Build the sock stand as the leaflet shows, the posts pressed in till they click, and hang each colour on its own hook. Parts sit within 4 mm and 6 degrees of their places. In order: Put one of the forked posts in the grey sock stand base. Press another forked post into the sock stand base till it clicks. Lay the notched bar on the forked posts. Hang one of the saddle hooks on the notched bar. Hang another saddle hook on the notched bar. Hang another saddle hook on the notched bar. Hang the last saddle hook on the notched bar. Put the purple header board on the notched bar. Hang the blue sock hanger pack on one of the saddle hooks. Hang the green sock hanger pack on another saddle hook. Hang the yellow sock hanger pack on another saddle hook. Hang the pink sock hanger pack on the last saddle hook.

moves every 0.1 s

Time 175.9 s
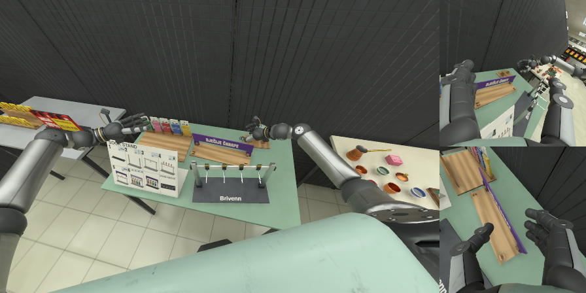C552 R535658399445563554563489577051t500457645i523528647m500527647r477530647e603609290 L415612372587507548547463420126t500576645i523426647m500426647r477426647e373592263 E488551

R470532521497483496500t500511500i500494500m500494500r500489500
R471532518497485497500t500512500i500494500m500495500r500494500
R472530515498487497500t500512500r500496500e452481547
R477525511498490497500t500512500e456477539
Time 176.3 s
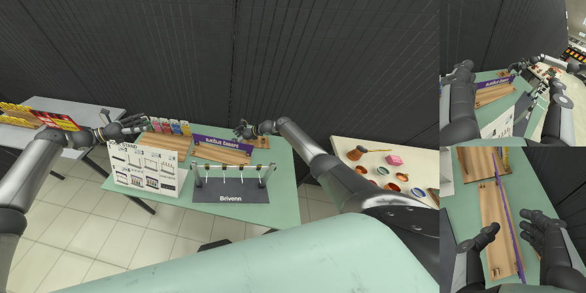C552 R521672407437568537542490590032t500469645i523520647m500519647r477520647e585604309 L415612372587507548547463420126t500576645i523426647m500426647r477426647e373592262 E488551

R485518507499494497500t500502499m500498499r500498499e462479530
R493509502499497498500t500505498i500496499m500497499r500496499e474487517
R499502499t500503500i500499500m500500499r500499500
R501500497500500500500t500504500m500501500
